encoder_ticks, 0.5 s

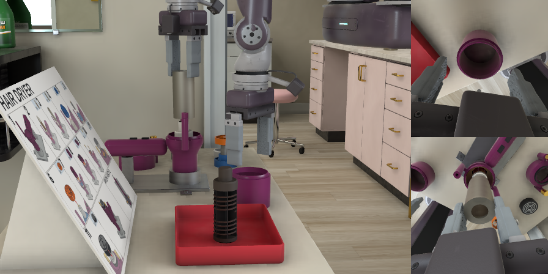R joints -23 36 22 85 0 37 -22, 463 -14 245, 0 0 -100, 71 -71 -1, 44. L joints -10 28 60 88 3 3 -33, 343 137 102, 0 0 -100, -64 -76 0, 94. Torso joints 822. Base. Camera 499 1253 361, -6 -98 -20, -100 7 0
1782,2460,2304,3011,2054,2465,1798,44,1931,2368,2736,3051,2079,2081,1678,94,822,0,0,2048

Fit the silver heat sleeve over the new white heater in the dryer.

1785,2493,2313,2992,2055,2441,1795,36,1931,2369,2736,3050,2079,2082,1677,94,822,0,0,2048
